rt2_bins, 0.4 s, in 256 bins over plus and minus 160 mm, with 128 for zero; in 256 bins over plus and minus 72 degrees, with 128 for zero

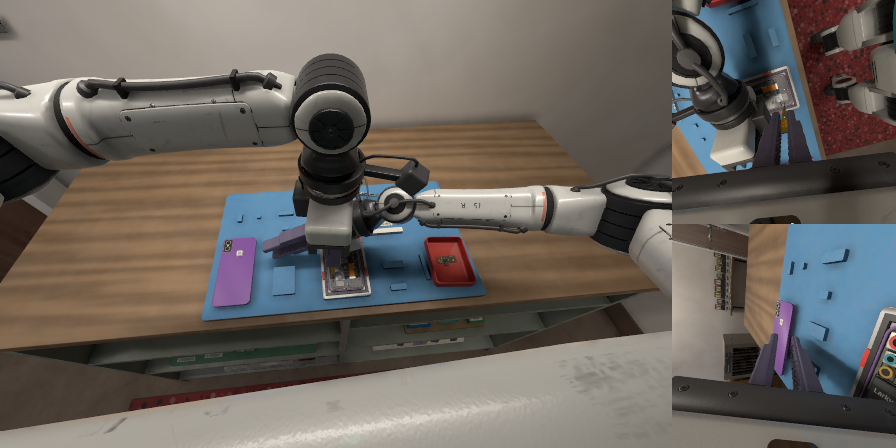R 417 81 55, 5 90 -44, -2 -44 -90, 20. L 344 -32 132, 0 0 -100, -98 19 0, 10. Base. Head -8 54. Camera 142 -10 507, 58 -8 -81, -13 -99 0

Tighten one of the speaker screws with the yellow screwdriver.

0 128 128 128 128 128 128 215 127 128 128 128 128 36 255 128 128 128 128 128
